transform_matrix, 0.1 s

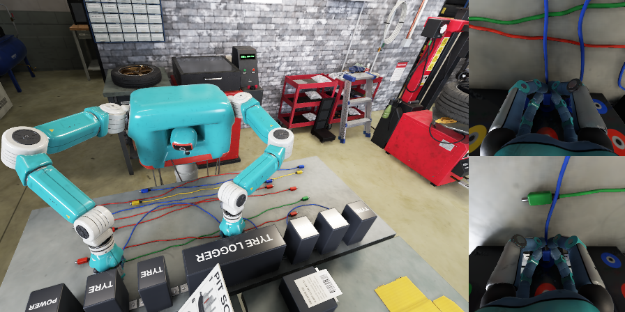R 542 -313 858, 20 0 -98, 69 71 14, 11, tips 0 -10 120, 8 0 119, 0 14 122, -16 0 122. L 544 64 860, 14 0 -99, -73 68 -11, 11, tips 0 10 120, 7 0 118, 0 -14 123, -16 0 123. Base. Camera 972 -126 1591, -74 30 -60, 34 94 6
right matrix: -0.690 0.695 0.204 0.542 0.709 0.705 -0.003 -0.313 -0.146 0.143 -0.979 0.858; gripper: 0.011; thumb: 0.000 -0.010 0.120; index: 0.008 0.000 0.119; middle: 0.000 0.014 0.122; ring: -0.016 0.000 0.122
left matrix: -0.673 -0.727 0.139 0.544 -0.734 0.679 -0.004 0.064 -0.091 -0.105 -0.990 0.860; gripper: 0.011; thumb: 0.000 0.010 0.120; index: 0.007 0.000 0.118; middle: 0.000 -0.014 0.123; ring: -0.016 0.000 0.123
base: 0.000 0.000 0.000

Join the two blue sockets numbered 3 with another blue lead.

right matrix: -0.689 0.694 0.209 0.554 0.709 0.705 -0.003 -0.313 -0.149 0.147 -0.978 0.860; gripper: 0.000; thumb: 0.000 0.015 0.098; index: -0.025 0.000 0.085; middle: 0.000 -0.027 0.081; ring: 0.026 0.000 0.082
left matrix: -0.670 -0.722 0.172 0.555 -0.734 0.679 -0.004 0.066 -0.114 -0.129 -0.985 0.860; gripper: 0.000; thumb: 0.000 -0.016 0.099; index: -0.025 0.000 0.086; middle: 0.000 0.027 0.081; ring: 0.026 0.000 0.082
